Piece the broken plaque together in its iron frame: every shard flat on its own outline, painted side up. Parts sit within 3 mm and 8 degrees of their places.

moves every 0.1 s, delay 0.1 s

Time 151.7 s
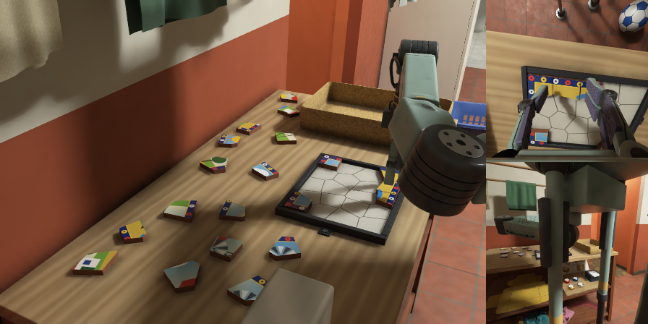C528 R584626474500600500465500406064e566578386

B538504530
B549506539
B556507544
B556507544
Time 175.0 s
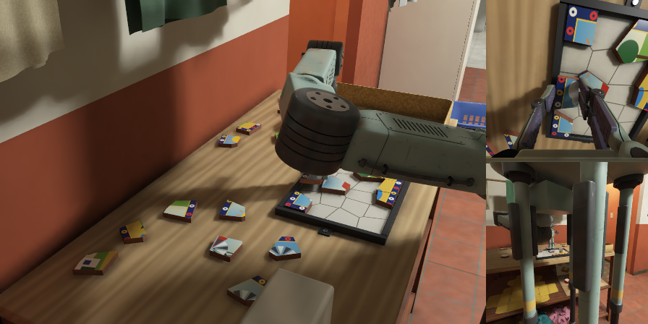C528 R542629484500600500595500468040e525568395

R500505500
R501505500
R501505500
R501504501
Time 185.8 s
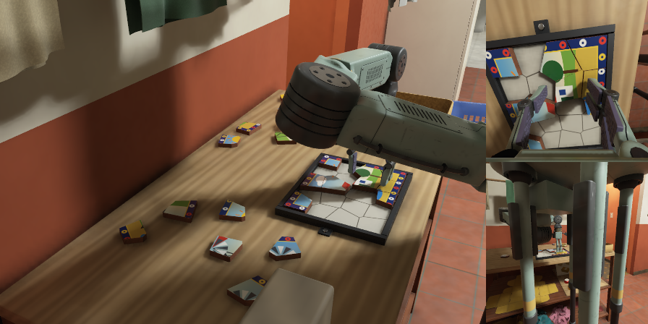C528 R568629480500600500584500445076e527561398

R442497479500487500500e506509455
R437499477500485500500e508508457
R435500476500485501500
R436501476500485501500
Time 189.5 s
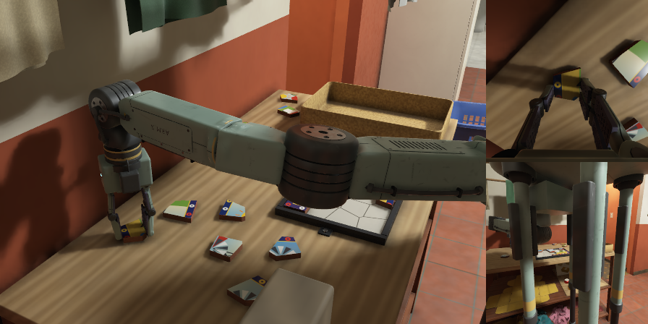C528 R449633436500600500592500539044e525575387

R518478486500486500500
R531481476500475500500
R544489468501465499500
R550495463501460499500
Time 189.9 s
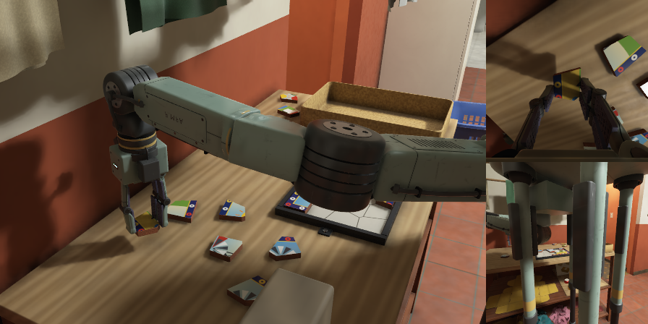C528 R462626427499600500574501568044e533569371

R553498461500458499500
R554499462500458498500
R554500462501457498500
R553500462501457499500e546488458
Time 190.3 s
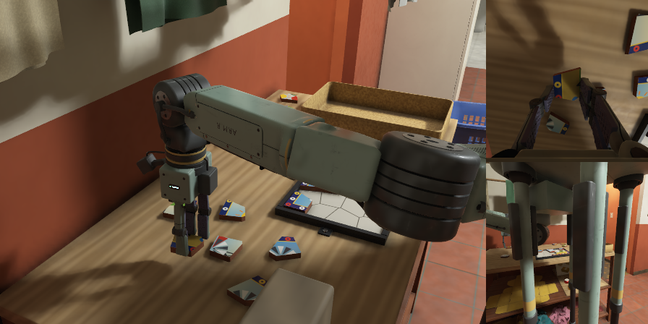C528 R484625411499600500520500598044e550562349

R552500462500458499500e549491461
R554500461500457498500e551500462
R553500462500458498500e554500466
R553500462500458499500e559496471
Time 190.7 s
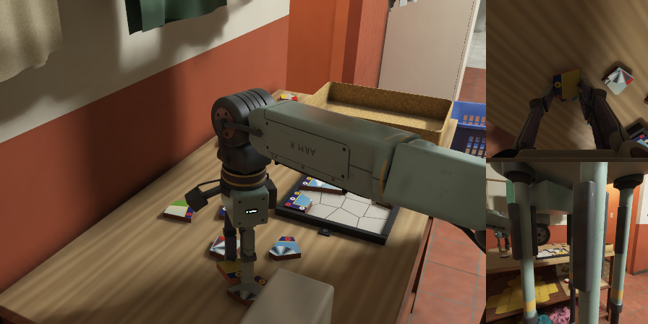C528 R507625395500600500461500592044e572560333

R554500461500457499500e563504472
R552500462501458499500e564507478
R550501463501459499500e567501485
R542500470500466499500e557496493
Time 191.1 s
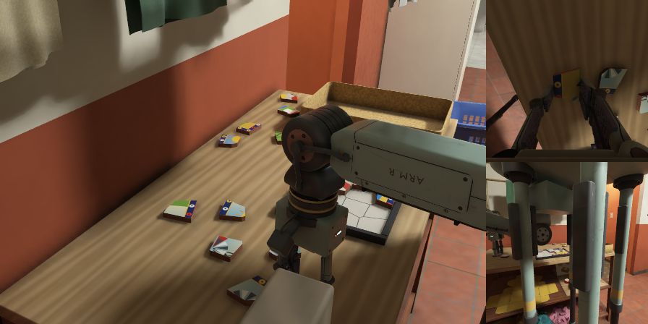C528 R529625380499600500415499553044e600561323

R532500477500474499500
R518501486500485499500
R507501494500494499500
hold
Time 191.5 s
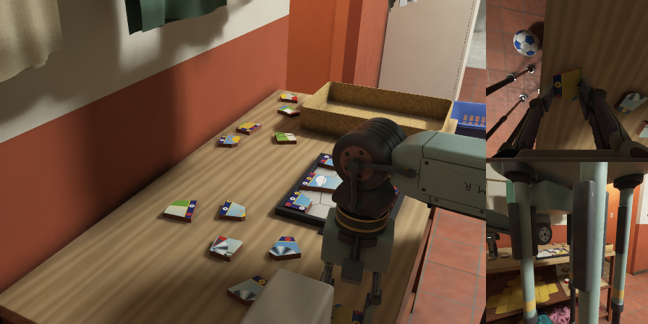C528 R538626373500600500405500530044e613560323

hold
hold
B499499500
B496495497
R500500500 B491488493
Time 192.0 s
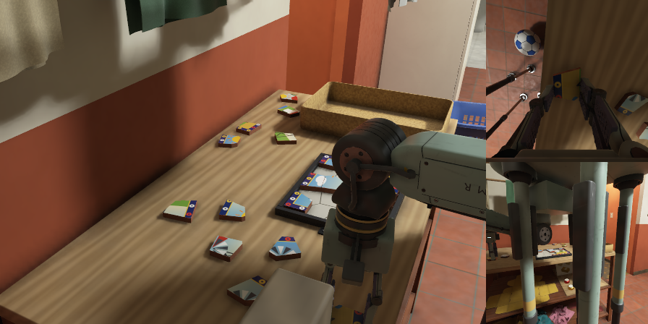C528 R538626373500600500405500530044e613560324

B484479488
B479471485
B474465482
B473464481
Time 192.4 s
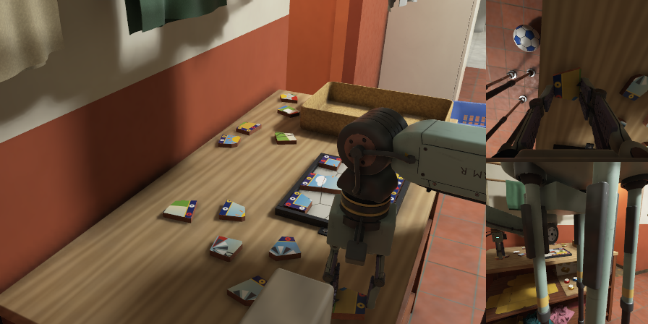C528 R544626388500600500406500533044e617560337

B474464481
B477468483
B480473485
B485480489
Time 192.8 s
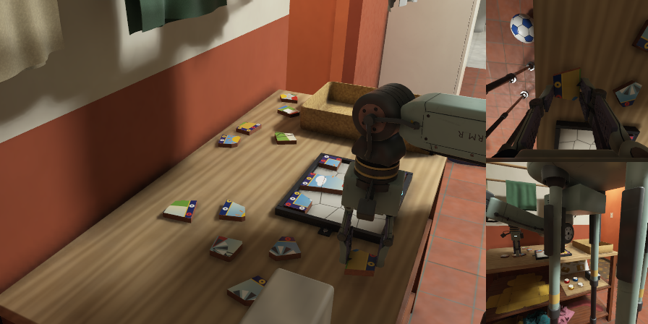C528 R553626410500600500408500538044e623560354

B492489494
B497495498
B499493497
B497485493
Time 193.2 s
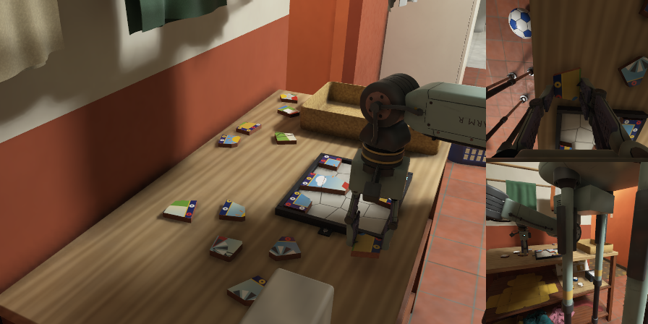C528 R556626416500600500408500540044e625560359

B495476489
B492469487
B491464485
B491462484
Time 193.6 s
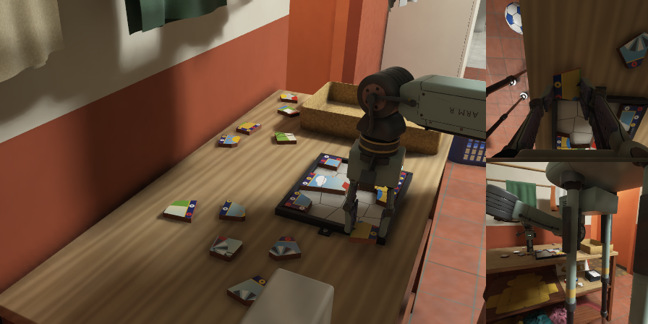C528 R558626431500600500410500543044e626560373

B491462483
B491464484
B492467486
B493472488
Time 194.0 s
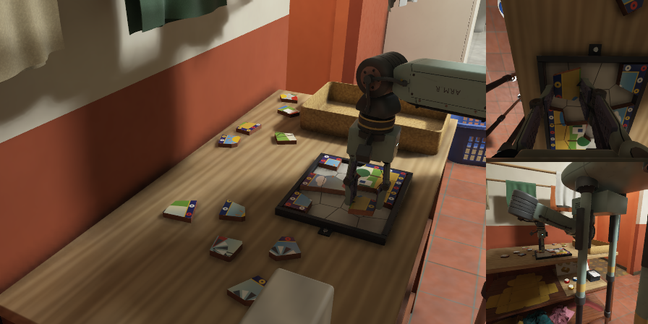C528 R563626453500600500412500547044e627560392

B495480491
B497488495
hold
hold
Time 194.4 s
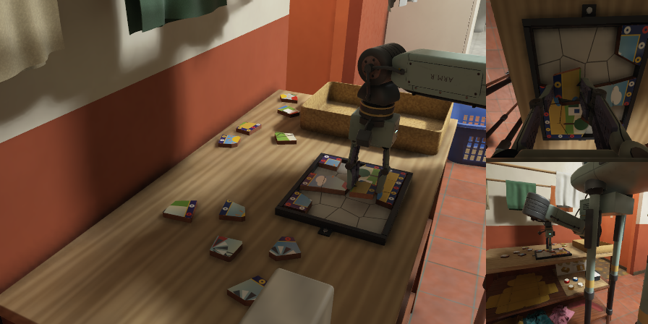C528 R566626464500600500413500549044e628560399

R503501497 B500500500
R507502494
R513504489
R516506485
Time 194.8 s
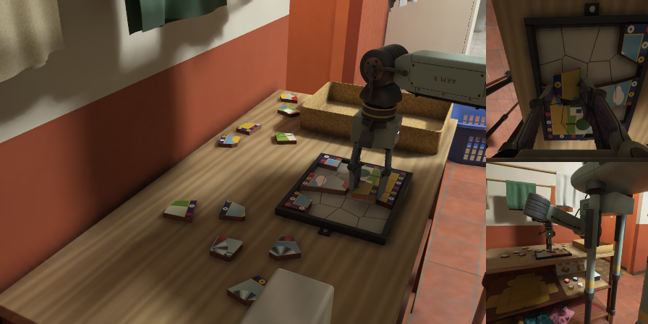C528 R568626462500600500413500549044e633561398

R513506487
R507504493
R502503498
hold
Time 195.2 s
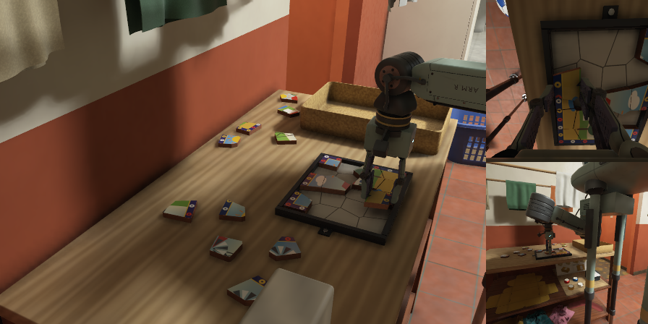C528 R572629457500600500413500549044e639562396

hold
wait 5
R499500498
R499501496
R499502496500499500500
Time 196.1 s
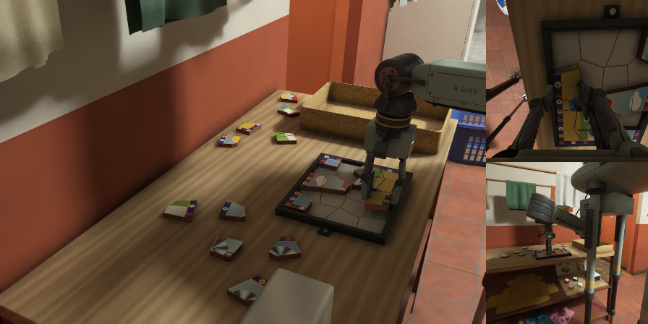C528 R572629457500600500413500549044e639562396

R500504497
R500505499
R500506500
R500506501
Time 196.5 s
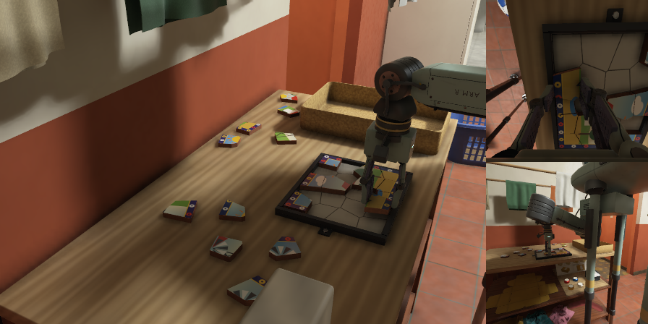C528 R572631456500600500412500548044e639563396

R501505501
R500504500
R500503500
hold
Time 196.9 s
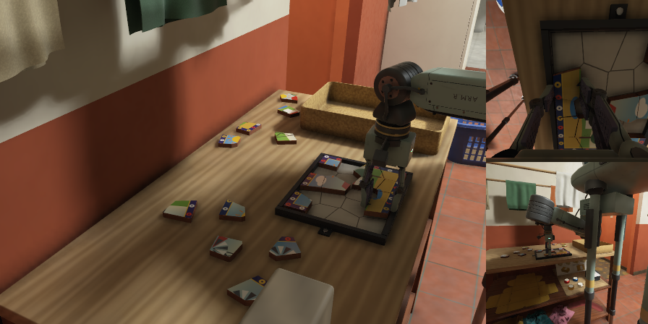C528 R572633456500600500412500548044e639564396

R500500500
hold
hold
R500500500500500501510
R500500500500500501509
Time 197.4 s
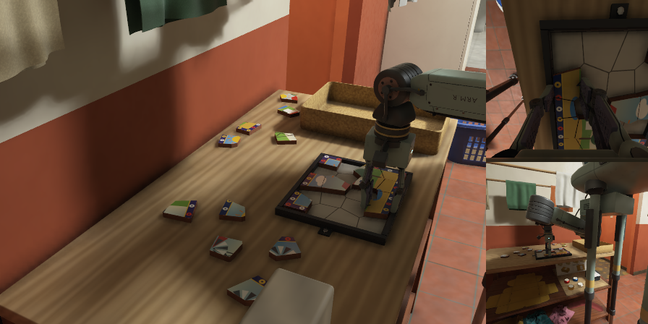C528 R572633456500600500412500548045e639564396

hold
hold
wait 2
R499497499500500500537
R496493496500498500500
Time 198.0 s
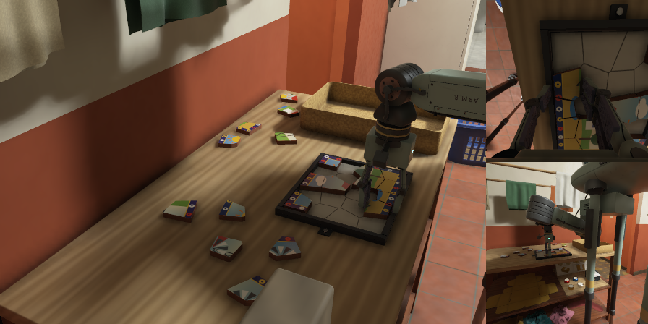C528 R572633456500600500412500548053e639564396

R486489487500492500500
R473488477500484499500
R461491466500477499500
R454496459500473500500
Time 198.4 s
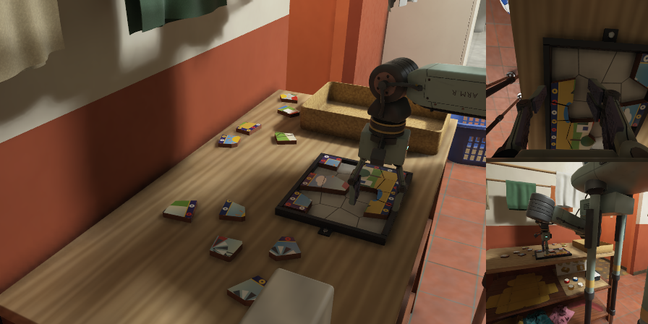C528 R564629449500600500406500534078e637561397

R449499455500470501500e478501503
R448500455499470500500e472503504
R447501454499469500500
R449501455499470501500
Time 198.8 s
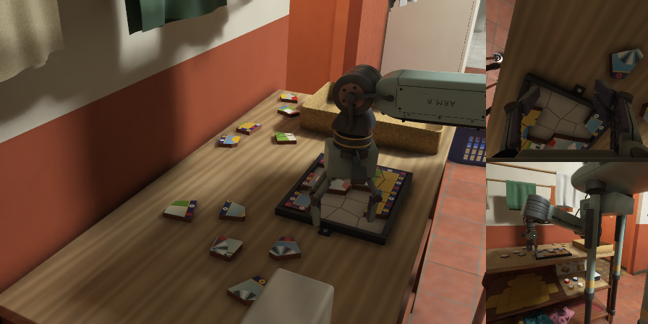C528 R543628430501600501400501491090e625562399

R448500454499469501500
R448501455499469501500
R449505455499470501500
R451510457499472501500
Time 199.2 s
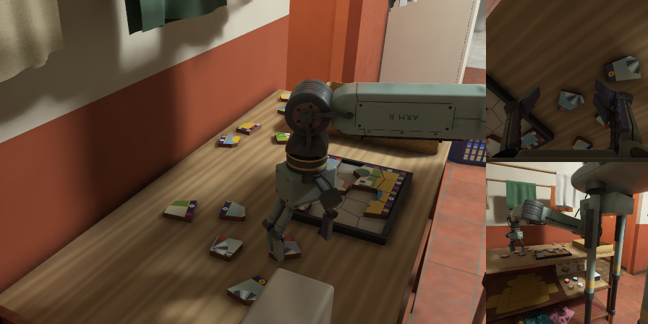C528 R521628411501600501414501448090e608565404

R461515466499477501500
R471517475498483501500
R485515487498491501500
R494510495499496501500
